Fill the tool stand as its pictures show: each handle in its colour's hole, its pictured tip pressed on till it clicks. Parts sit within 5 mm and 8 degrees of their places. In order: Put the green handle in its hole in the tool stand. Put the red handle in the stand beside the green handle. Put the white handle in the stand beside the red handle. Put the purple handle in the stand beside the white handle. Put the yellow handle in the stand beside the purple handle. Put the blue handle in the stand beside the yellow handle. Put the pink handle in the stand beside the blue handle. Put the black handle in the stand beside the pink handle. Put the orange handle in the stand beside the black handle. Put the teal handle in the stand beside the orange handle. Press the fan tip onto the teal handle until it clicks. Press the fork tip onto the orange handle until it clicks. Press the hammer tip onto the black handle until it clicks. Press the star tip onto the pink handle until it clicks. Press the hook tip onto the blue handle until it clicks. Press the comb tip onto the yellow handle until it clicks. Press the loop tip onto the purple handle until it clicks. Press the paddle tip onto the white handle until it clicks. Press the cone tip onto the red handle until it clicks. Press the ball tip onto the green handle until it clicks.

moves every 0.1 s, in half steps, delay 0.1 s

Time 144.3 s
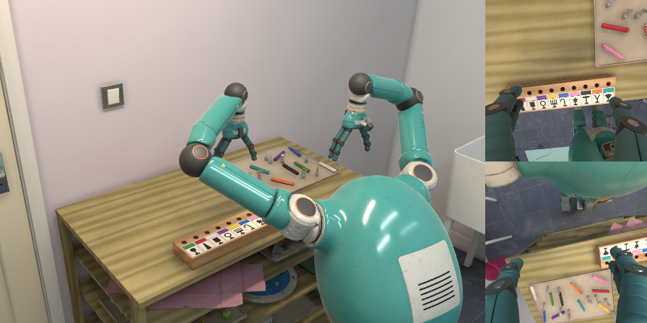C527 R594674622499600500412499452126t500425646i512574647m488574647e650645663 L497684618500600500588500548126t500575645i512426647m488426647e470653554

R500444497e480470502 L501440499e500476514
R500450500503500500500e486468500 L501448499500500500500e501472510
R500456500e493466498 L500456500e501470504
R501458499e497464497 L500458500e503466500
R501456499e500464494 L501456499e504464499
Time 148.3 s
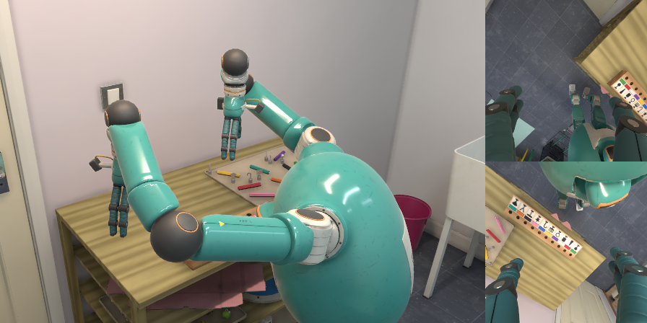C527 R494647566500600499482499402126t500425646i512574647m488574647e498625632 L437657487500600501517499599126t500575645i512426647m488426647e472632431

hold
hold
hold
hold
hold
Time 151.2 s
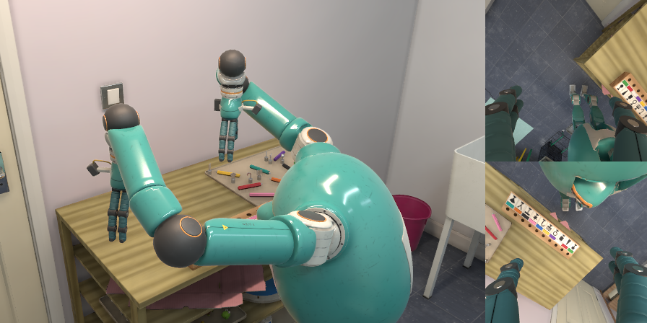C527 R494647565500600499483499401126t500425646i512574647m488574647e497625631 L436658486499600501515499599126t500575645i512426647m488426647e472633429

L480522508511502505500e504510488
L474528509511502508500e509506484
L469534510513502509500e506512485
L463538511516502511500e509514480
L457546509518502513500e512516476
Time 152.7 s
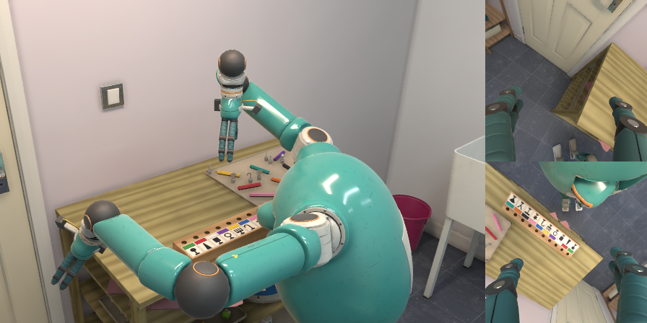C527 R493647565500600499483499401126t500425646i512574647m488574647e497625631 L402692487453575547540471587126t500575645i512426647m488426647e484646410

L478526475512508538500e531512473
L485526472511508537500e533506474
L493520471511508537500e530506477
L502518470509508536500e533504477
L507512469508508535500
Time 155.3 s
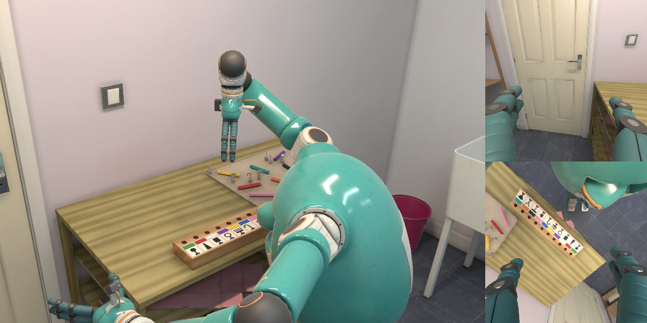C527 R495647570501600509496509401126t500425646i512574647m488574647e504617633 L414695465426505567567507574126t500575645i512426647m488426647e508647396

R520530570525458481500e555470526
R525548576522458476500e546496539
R529572577513460470500e536522547
R534584577505462465500e542528551
R539586574498464462500e548532553
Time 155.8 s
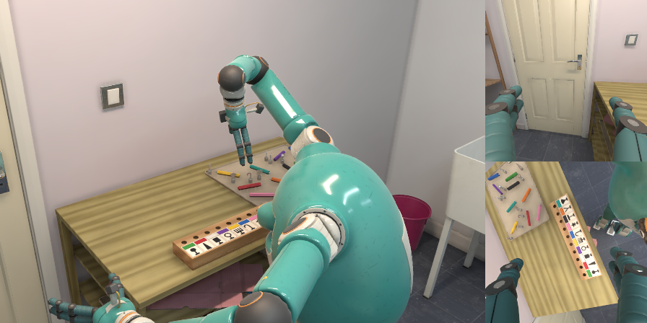C527 R501660590514594530537523410126t500425646i512574647m488574647e516617644 L414695465426506567567507574126t500575645i512426647m488426647e508647396

R540586565491466464500e544544553
R538580554487470469500e538548546
R528560537489480478500
R518540520490488486500
R507518507495494494500
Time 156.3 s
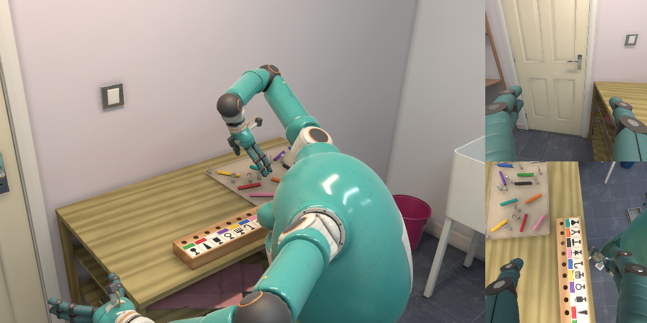C527 R511680604533590528562502422126t500425646i512574647m488574647e526628655 L414695465426506567567507574126t500575645i512426647m488426647e508647396

R502504501
hold
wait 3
R497500500
R494500498499502502500
R492502497499506502500
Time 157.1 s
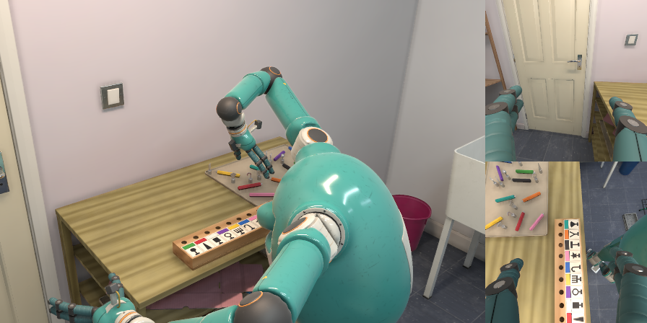C527 R511682604534590527563500422126t500425646i512574647m488574647e526628655 L414695465426506567567507574126t500575645i512426647m488426647e508647396

R490502498496508502500e498512503
R487502498496508502500e497518508
R484502499495510504500e497518505
R481502496495512504500e497516505
R480500498495514504500e497520508
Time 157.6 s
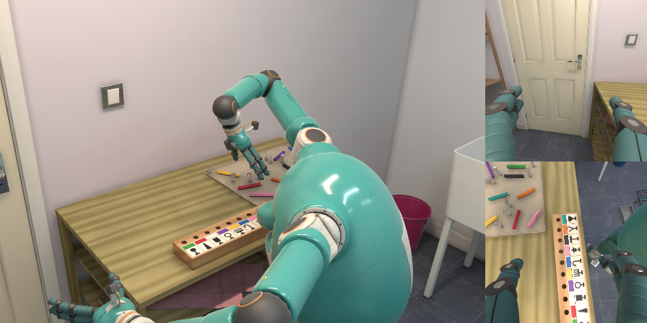C527 R507682604533592520556498417126t500425646i512574647m488574647e525632657 L414695465426505567567507574126t500575645i512426647m488426647e508647396

R477502498493516503500e497522508
R474502499492518504500e499520509
R473504501492520504500e500526510
R472504502492522504500e500530510 Le500500500
R471502504491524506500e501534508
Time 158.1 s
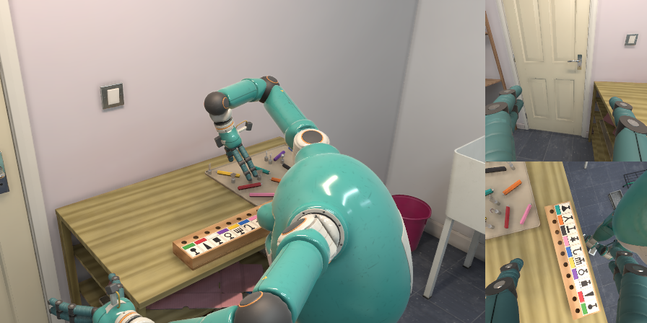C527 R500683603533594508540493409126t500425646i512574647m488574647e525639659 L414696465426506567567507574126t500575645i512426647m488426647e508647396

R470502508491526506500e508530510
R470508511490530503500e508534510
R468506514490532503500e509536511
R467504519490532503500e512534511
R468504524490534500500e514538512
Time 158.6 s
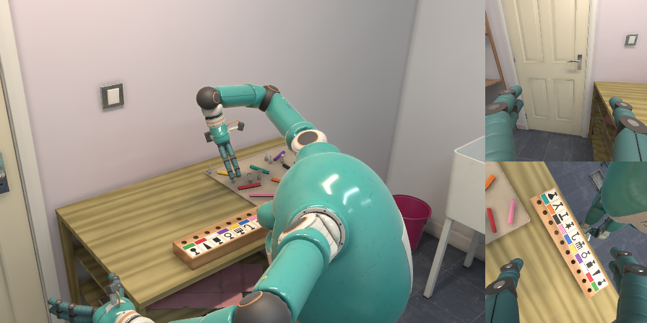C527 R491684606529595490513485402126t500425646i512574647m488574647e527648662 L414695465426506567567507574126t500575645i512426647m488426647e508647396

R469504530490538500500e516538511
R472510534490540500500e519540511
R474508540490542500500e526534511
R477508547491544499500e529532511
R481510552492544497500e528532509
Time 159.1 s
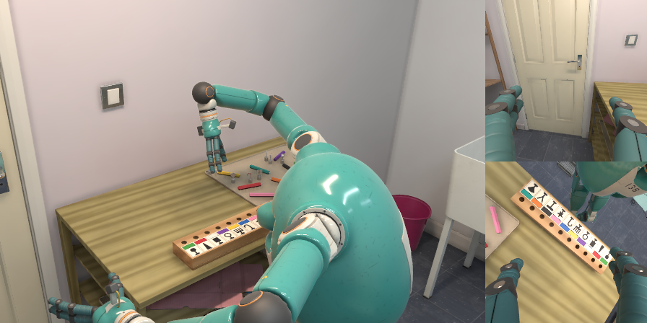C527 R484686616522593470475476406126t500425646i512574647m488574647e534658665 L414695465426506567567507574126t500575645i512426647m488426647e508647396

R484512557492546494500e530532509
R488514562492548494500e538530509
R493512569492548494500e540526509
R500512573493548493500e541524507
R507514578496550492500e544522507
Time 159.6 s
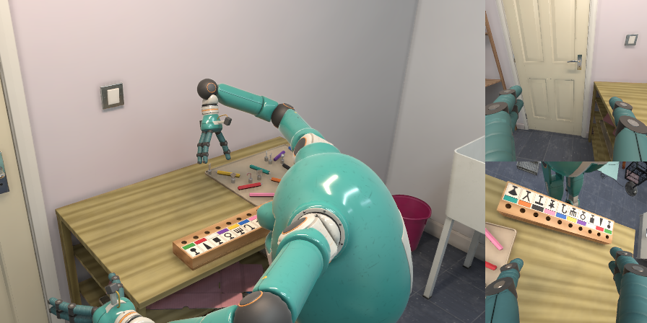C527 R481690634511589455436472429126t500425646i512574647m488574647e544666668 L414695465426506567567507574126t500575645i512426647m488426647e508647396

R513512580496550492500e550516506
R519514581494548491500e548512504
R525510583495548489500e545512502
R532512583496550488500
R538510582498548489500
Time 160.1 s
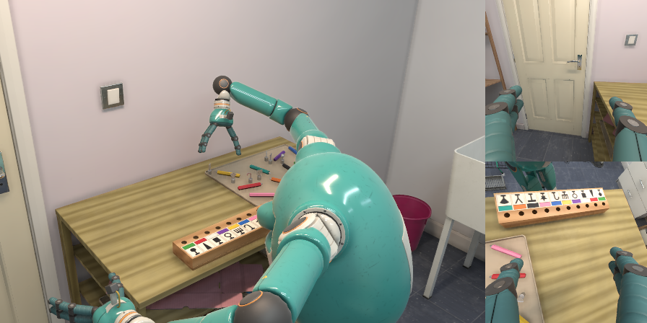C527 R486693654497586449410475464126t500425646i512574647m488574647e554670669 L414695465426506567567507574126t500575645i512426647m488426647e508647396

R543506581498548489500
R547502579498546489500e544496499
R551502577498544489500e546490498
R553498574498544489500e544488497
R556494571500542490500e542488495
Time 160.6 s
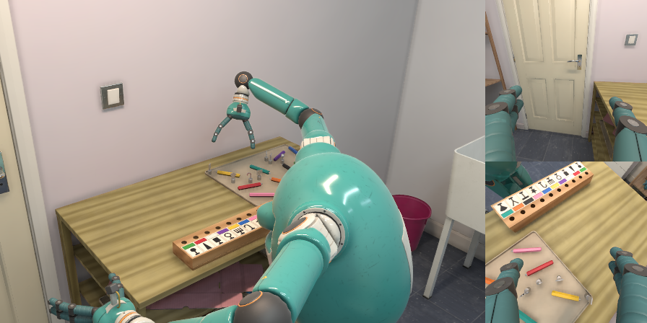C527 R500693678482585451402486512126t500425646i512574647m488574647e570669668 L414695465426505567567507574126t500575645i512426647m488426647e508647396

R557494565500540490500e539486496
R556490559499538492500e538484495
R556490556500536493500e533482494 Le500500500
R557488552501534491500e532482493
R553486547501532491500e526484494
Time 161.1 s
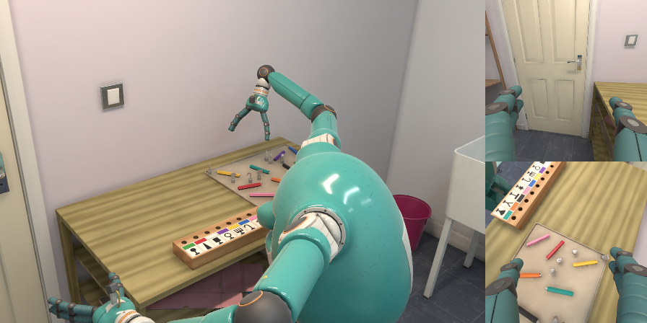C527 R516691695473587459411494546126t500425646i512574647m488574647e580665667 L414696465426506567567507574126t500575645i512426647m488426647e508647396

R549482542500530493500e525482493
R548484536500528493500e523478494
R546484532501526496500e522480496
R541482529501522496500e520482492
R536484525501520496500e512486496
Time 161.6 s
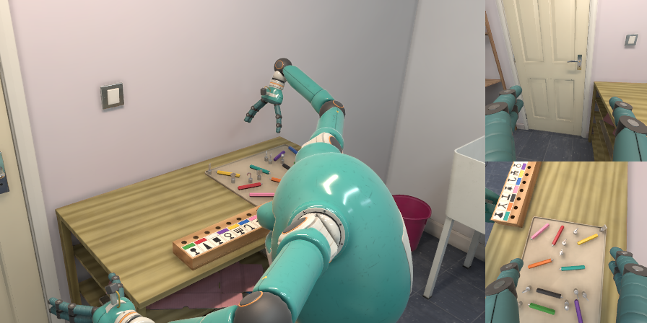C527 R529686705467589467426498567126t500425646i512574647m488574647e586660665 L414695465426506567567507574126t500575645i512426647m488426647e508647396

R531486522501518496500e510488497
R527488517501516496500e513486495
R524488514500512497500
R519490511501510498500
R511494508501508498500
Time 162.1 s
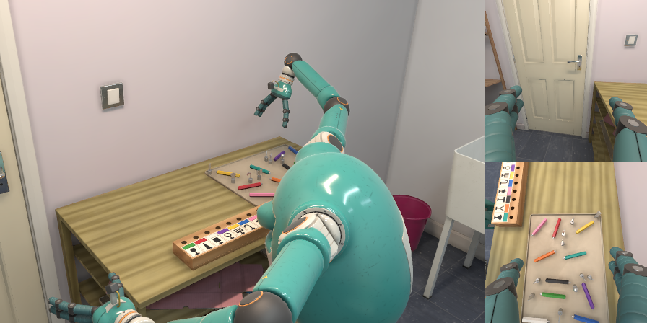C527 R537683709466590472436500577126t500425646i512574647m488574647e589657664 L414695465426506567567507574126t500575645i512426647m488426647e508647396

R508496506
R505498503500502500500
hold
hold
hold
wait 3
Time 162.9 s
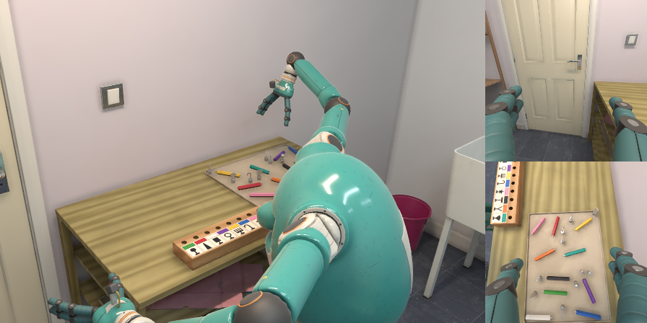C527 R538682710465590473438500578126t500425646i512574647m488574647e589657664 L414695465426506567567507574126t500575645i512426647m488426647e508647396

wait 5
R504502501503496500500t500501500i500499500m500499500e508490496
R507506500506492499500t500510500i500490500m500490500e511488495
R510510500506488499500t500512500i500488500m500488500
R514514500507486500500t500511499i500489499m500489499e512498496
R516516501509484501500t500508499i500490499m500490499
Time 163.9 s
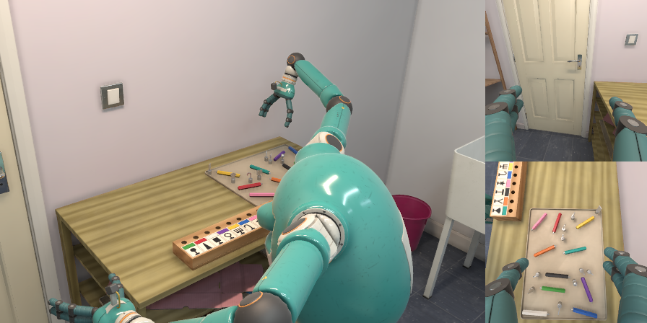C527 R540684710468591474432497573108t500437646i512562647m488562647e591655663 L414695465426506567567507574126t500575645i512426647m488426647e508647396

R519518501510482500500t500506500i500489500m500489500
R520522502510478500500t500506500i500488500m500488500
R520524502510476500500t500506500i500487499m500487499
R523524502510476500500t500507500i500488495m500488495
R525526503513474499500t500508500i500488489m500488489
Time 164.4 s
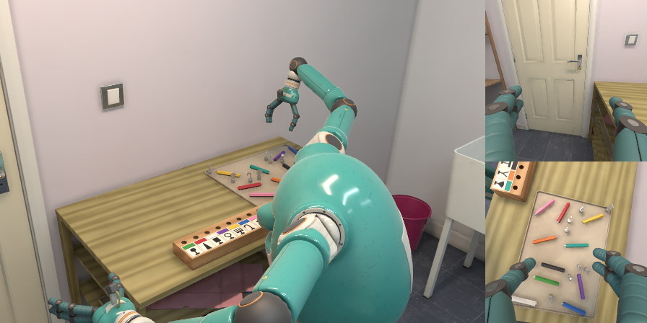C527 R546690711473593477418490557080t500446646i512544645m488544645e595658661 L414695465426506567567507574126t500575645i512426647m488426647e508647396

R525528503513472499500t500509500i500487486m500487486
R526530501511472498500t500509496i500489489m500489489
R526530501512472496500t500509492i500490494m500490494
R528530502514472498500t500509489i500490498m500490498
R529532503513470499500t500512487i500494499m500494499
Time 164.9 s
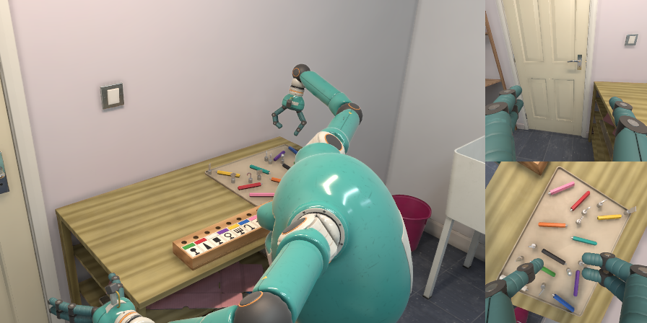C527 R553699711480596482406486532048t500461638i512526631m488526631e601662659 L414695465426506567567507574126t500575645i512426647m488426647e508647396

R528532502511470498500t500511491i500495500m500495500e521504490
R528532502511470495500t500508495e520504489
R528532502511470495500t500506499e518512488
R528532502510468497500t500505500i500499500m500499500e518510488
R528530502511470498500t500505500e520510489
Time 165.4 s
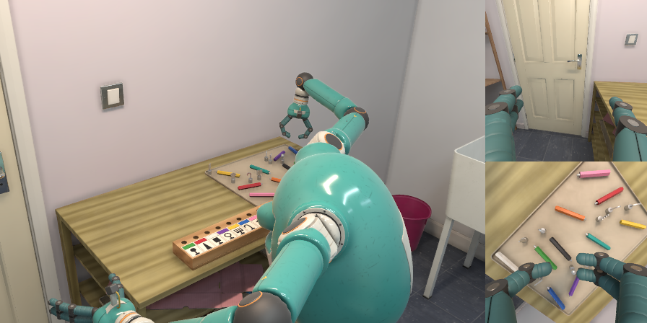C527 R561707712487598487401487501030t500474630i512521631m488521631e606664656 L414696465426506567567507574126t500575645i512426647m488426647e508647396

R527530504510470497500t500505499i500498499m500498499
R526532501508470496500t500501499i500499499m500499499
R523528502510472497500t500503499i500497499m500497499
R525528503511474495500t500500501i500501500m500501500
R523528502508474496500t500500501
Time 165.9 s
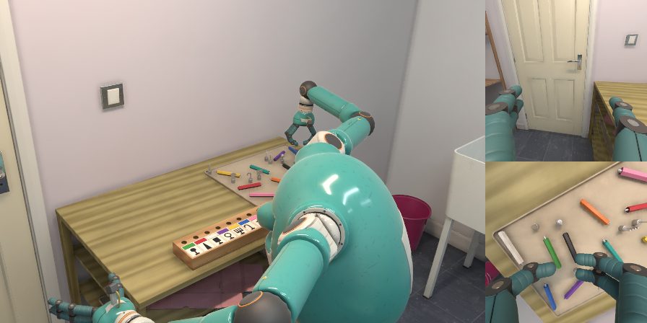C527 R568716713493600494404492474024t500478629i512519630m488519630e611667653 L414695465426506567567507574126t500575645i512426647m488426647e508647396

R523526502506474495500
R520524502506476495500
R519522501505480496500
R517520500504482498500
R513516502505484496500e507514493
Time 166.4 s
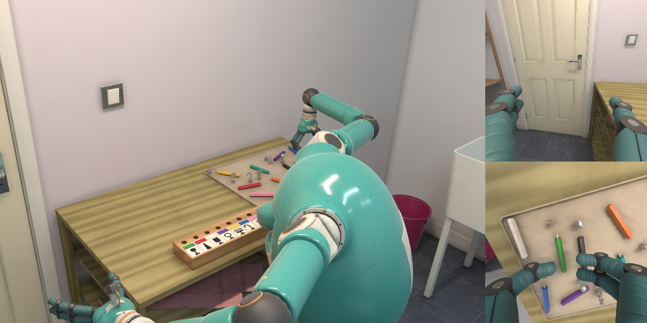C527 R574722713498600498412497453026t500478629i512521630m488521630e614669651 L414695465426506567567507574126t500575645i512426647m488426647e508647396

R512514501505486496500
R509512501502490497500
hold
R502500501500498500500
R500500500
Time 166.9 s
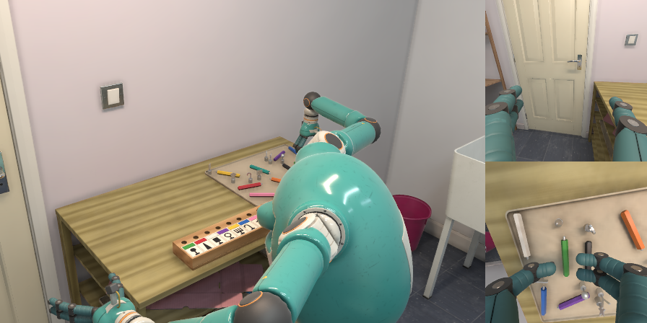C527 R576725714500600500416500446026t500478629i512521630m488521630e615671650 L414695465426506567567507574126t500575645i512426647m488426647e508647396

hold
R500506500
R503538502
R505570503
R506570502
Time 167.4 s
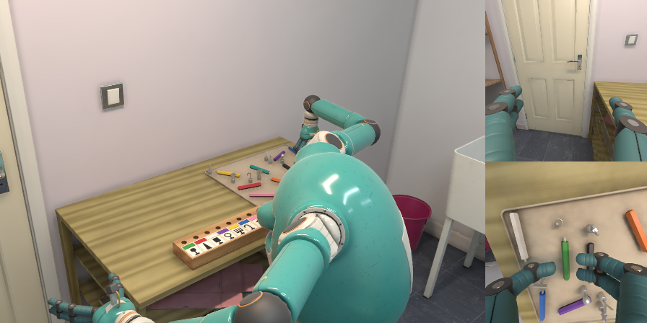C527 R577732714500600500416500446026t500478629i512521630m488521630e614674650 L414695465426506567567507574126t500575645i512426647m488426647e508647396

R506552502
R503536502
R500528500
R500516500
R500506500
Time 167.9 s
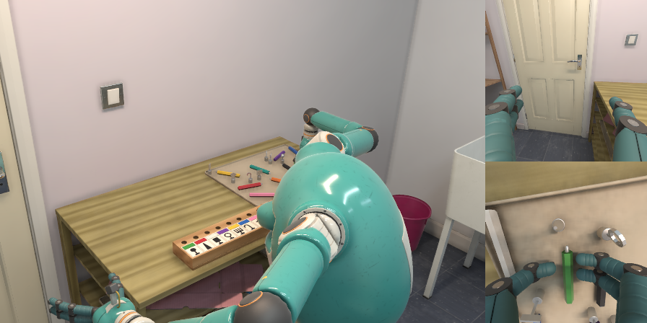C527 R577742714500600500416500446026t500478629i512521630m488521630e614679649 L414695465426506567567507574126t500575645i512426647m488426647e508647396

R500500500
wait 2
R500504500
R500508500
R500508500
R500508500
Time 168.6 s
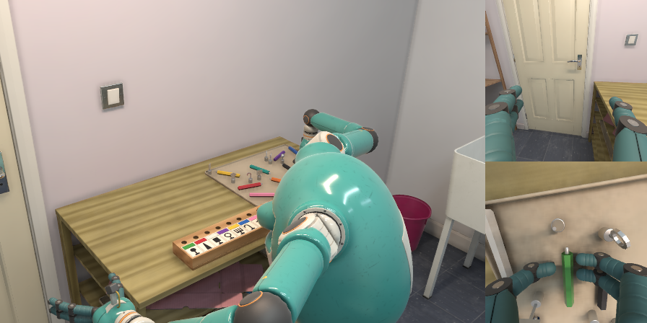C527 R577744714500600500416500446026t500478629i512521630m488521630e613680649 L414695465426506567567507574126t500575645i512426647m488426647e508647396

R500510500
R500510500
R500510500
R500508500
R500500500
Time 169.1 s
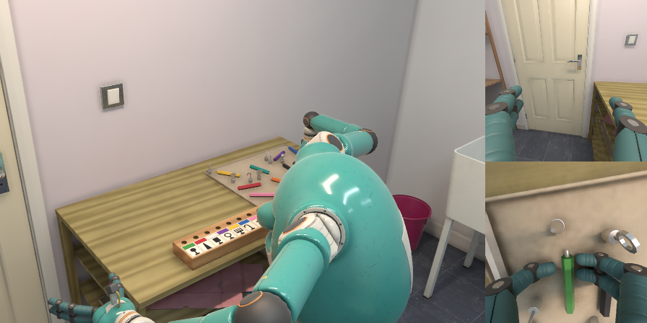C527 R577746714500600500416500446026t500478629i512521630m488521630e613681649 L414695465426506567567507574126t500575645i512426647m488426647e508647396

Ri500500501m500500501
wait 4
Rt500503500i500498500m500498500
Rt500505500i500495500m500495500
hold
R500502500t500504500i500495500m500495500
R500504500t500503500i500495500m500495500
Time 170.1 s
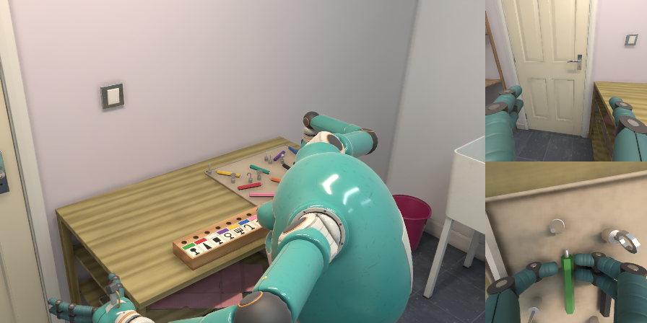C527 R577746714500600500416500446017t500482629i512517630m488517631e613680649 L414695465426506567567507574126t500575645i512426647m488426647e508647396

Ri500495500m500495500
Rt500498500i500495500m500500501
R502504501t500503498i500498499m500497499
Rt500509494i500494496m500493496
R502502501t500515491i500491494m500489493
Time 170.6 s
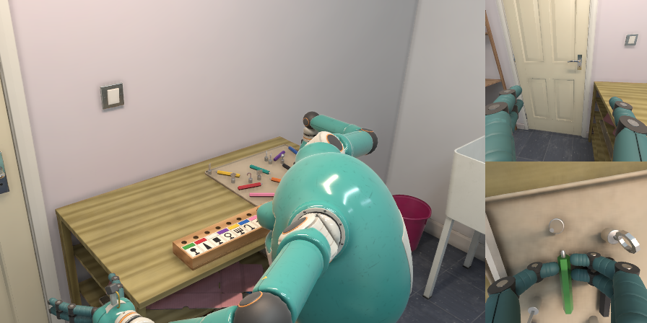C527 R577746714500600500416500446013t500483629i512512630m488513630e613681649 L414695465426506567567507574126t500575645i512426647m488426647e508647396

Rt500513492m500490494
Rt500513493i500489495m500489495
Rt500513493
hold
R500502500
